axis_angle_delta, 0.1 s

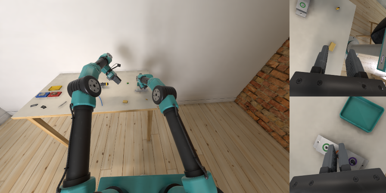R 904 10 49, 45 36 -82, 63 -78 0, 9. L 775 203 209, -17 -64 -75, -93 -14 34, 40. Camera 53 -3 687, 74 -2 -68, -3 -100 0

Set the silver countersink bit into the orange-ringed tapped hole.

right position: 0.0 -0.1 -0.2; rotation: 0.00 -0.01 -1.00 9.2; gripper: 0.6
left position: 0.0 0.0 0.0
